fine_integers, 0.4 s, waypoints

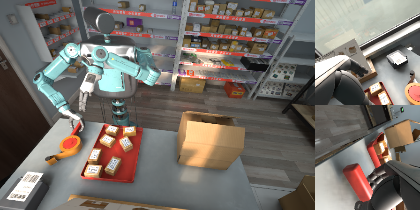R 460 -168 32, 42 -5 -91, 11 99 0, 36, tips 15 22 124, 21 73 125, 4 73 125. L 540 0 343, 3 -26 -97, -100 0 -3, 96, tips 15 9 124, 21 -101 126, 4 -103 125. Base. Camera 1071 297 797, -75 5 -66, 2 100 6
46017,-16796,3154,1529,27012,-356,3635,1517,2189,12420,2068,7323,12494,445,7325,12493,54016,-35,34289,20918,-20990,3121,9600,1518,894,12393,2115,-10143,12565,414,-10304,12497,0,0,0

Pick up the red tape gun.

46023,-16813,3165,1531,27014,-361,2617,1525,2711,12424,2066,6735,12495,447,6684,12494,54023,-34,34285,20918,-20990,3123,9600,1539,900,12392,2111,-10205,12561,376,-10308,12505,0,9,0
